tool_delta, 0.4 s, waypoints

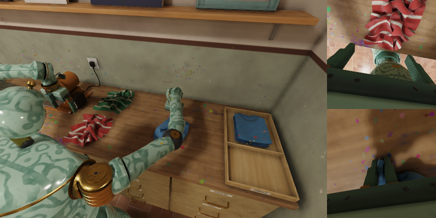R 65 724 710, 5 98 17, 96 0 -29, 14. L -510 520 572, 0 100 0, 96 0 -29, 110. Base. Camera 738, -1 68 73, 100 1 0

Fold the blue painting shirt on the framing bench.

R501500500500500500489 L500500500
